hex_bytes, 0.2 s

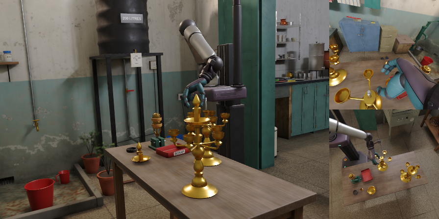R 128 189 1344, -1 89 -45, -100 1 4, 44, tips 14 17 124, 24 76 126, 6 76 125, -10 40 66, -22 39 59. Base. Camera 462, -1 15 99, 100 5 0

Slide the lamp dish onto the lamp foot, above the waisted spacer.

78CA0E8EB7C88038618A4800800800800800800800800800800800800800800800800800800
